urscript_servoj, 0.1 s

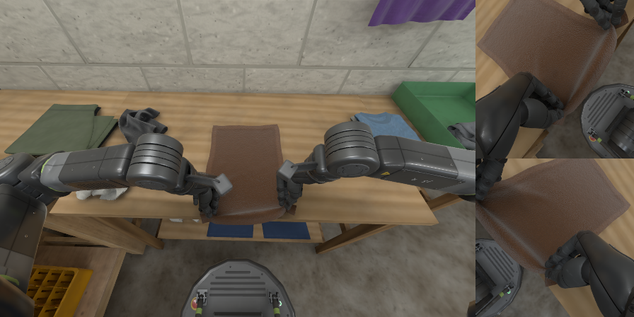R joints 82 53 -76 137 -104 84 -116, 318 -125 839, -42 0 -91, 84 37 -39, 0, tips 16 38 125, 23 52 126, 4 49 125, -13 47 122, -28 49 109. L joints 75 39 -70 138 70 -94 74, 295 69 838, -42 0 -91, -84 38 39, 0, tips 16 -40 125, 22 -54 127, 3 -49 125, -12 -47 122, -28 -49 109. Torso joints 198. Base. Head 0 46. Camera 142 0 1273, 59 0 -81, 0 -100 0
servoj([1.4229, 0.9202, -1.3193, 2.3879, -1.8195, 1.4632, -2.0309]) # right
rq_move(255) # right
set_thumb([0.016, 0.038, 0.125]) # right
set_index([0.023, 0.052, 0.126]) # right
set_middle([0.004, 0.049, 0.125]) # right
set_ring([-0.013, 0.047, 0.122]) # right
set_little([-0.028, 0.049, 0.109]) # right
servoj([1.3081, 0.6815, -1.2294, 2.4145, 1.2233, -1.6337, 1.2853]) # left
rq_move(255) # left
set_thumb([0.016, -0.040, 0.125]) # left
set_index([0.022, -0.054, 0.127]) # left
set_middle([0.003, -0.049, 0.125]) # left
set_ring([-0.012, -0.047, 0.122]) # left
set_little([-0.028, -0.049, 0.109]) # left
set_torso([0.198])
set_base([0.000, 0.000, 0.0000])
set_head([0.0008, 0.7988])

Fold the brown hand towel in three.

servoj([1.4232, 0.9192, -1.3182, 2.3848, -1.8123, 1.4643, -2.0328]) # right
set_thumb([0.019, 0.070, 0.110]) # right
set_index([0.019, 0.034, 0.118]) # right
set_middle([0.005, 0.041, 0.121]) # right
servoj([1.3089, 0.6817, -1.2286, 2.4144, 1.2260, -1.6343, 1.2851]) # left
set_thumb([0.018, -0.070, 0.110]) # left
set_index([0.019, -0.033, 0.118]) # left
set_middle([0.005, -0.043, 0.121]) # left
set_base([0.000, 0.000, -0.0001])
set_head([-0.0021, 0.7985])
